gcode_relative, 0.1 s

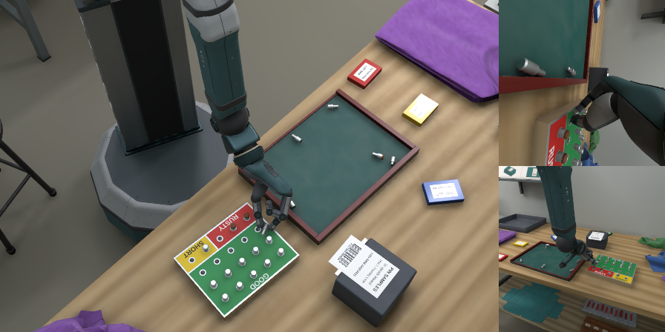R 660 86 36, 55 -42 -72, 61 79 0, 2, tips 15 33 124, 16 57 126, 6 44 73. Camera 1164 -145 1133, -50 19 -84, 38 93 -1

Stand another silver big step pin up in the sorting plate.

G91 G1 X-0.3 Y0.1 Z0.4 A-0.7 B-1.0 C0.7 S0.0
